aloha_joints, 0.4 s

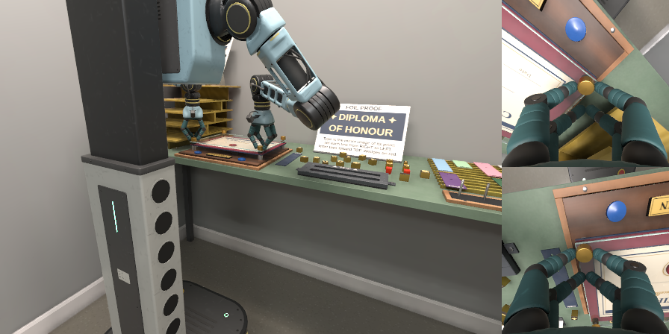R joints 22 37 -47 123 -142 103 154, 368 -144 872, 8 -1 -100, 12 99 0, 21, tips 19 -19 131, 19 18 131, -19 8 128, -19 -7 127. L joints 80 55 -109 124 -116 74 -155, 365 190 872, 6 6 -100, -64 77 0, 21, tips 18 19 131, 19 -18 131, -19 -7 128, -19 8 128. Torso joints 750. Base. Camera -515 -559 1074, 85 45 -29, 47 -88 2
[1.390, 0.959, -1.895, 2.173, -2.019, 1.288, -2.704, 0.19, 0.018, 0.019, 0.131, 0.019, -0.018, 0.131, -0.019, -0.007, 0.128, -0.019, 0.008, 0.128, 0.382, 0.649, -0.825, 2.141, -2.474, 1.803, 2.686, 0.19, 0.019, -0.019, 0.131, 0.019, 0.018, 0.131, -0.019, 0.008, 0.128, -0.019, -0.007, 0.127, 0.750, 0.000, 0.000, 0.000]

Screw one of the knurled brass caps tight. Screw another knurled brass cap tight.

[1.285, 0.982, -1.783, 2.174, -1.979, 1.383, -1.725, 0.24, 0.018, 0.021, 0.131, 0.019, -0.022, 0.131, -0.019, -0.018, 0.130, -0.019, 0.019, 0.130, 0.547, 0.746, -1.003, 2.141, -2.296, 1.653, 1.753, 0.25, 0.019, -0.021, 0.131, 0.019, 0.022, 0.131, -0.019, 0.017, 0.129, -0.019, -0.016, 0.129, 0.750, 0.000, 0.000, 0.000]
